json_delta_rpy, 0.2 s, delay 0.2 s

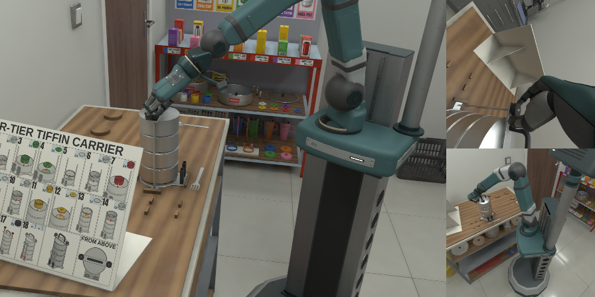R 501 -332 1148, 0 -52 -85, 100 -2 2, 15, tips 15 26 124, 15 68 126, 6 43 73. Base. Camera 1325 459 1620, -74 -51 -45, -59 80 6

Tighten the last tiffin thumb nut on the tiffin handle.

{"arm": {"position": {"x": 0.2, "y": 0.7, "z": -0.1}, "rotation": {"roll": -0.2, "pitch": 0.0, "yaw": 0.4}, "grip": 0.00, "thumb": {"thumb_x": 0.4, "thumb_y": 4.7, "thumb_z": -2.6}, "index": {"index_x": 0.8, "index_y": -4.2, "index_z": -2.8}, "middle": {"middle_x": 0.0, "middle_y": 0.9, "middle_z": -1.3}}}
